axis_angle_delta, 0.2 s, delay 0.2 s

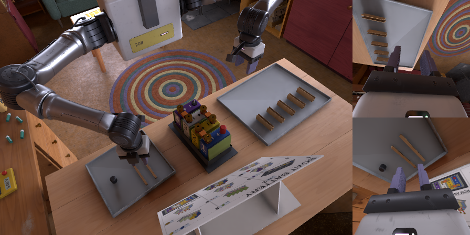R 538 -284 105, 1 0 -100, 45 89 1, 31. L 457 206 208, 0 0 -100, -100 -9 0, 47. Base. Camera 954 -295 799, -57 23 -79, 48 87 -10

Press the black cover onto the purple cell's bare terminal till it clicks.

right position: -2.0 -8.8 -3.5; rotation: -0.06 0.03 1.00 3.2
left position: 0.0 0.0 0.0
base: 0.0 0.0 0.0
